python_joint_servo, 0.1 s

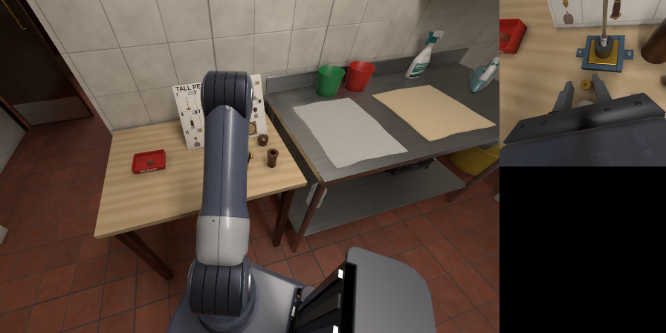R joints 72 53 99 107 30 38, 318 -462 46, 61 -35 -71, -50 -87 0, 38. Torso joints 522. Camera -32 79 745, 23 -62 -75, -93 -35 0
arm.servo_j([1.263, 0.933, 1.736, 1.862, 0.518, 0.665])
arm.gripper.move(0.038)
torso.move(0.522)

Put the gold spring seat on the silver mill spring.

arm.servo_j([1.250, 1.000, 1.698, 1.928, 0.522, 0.603])
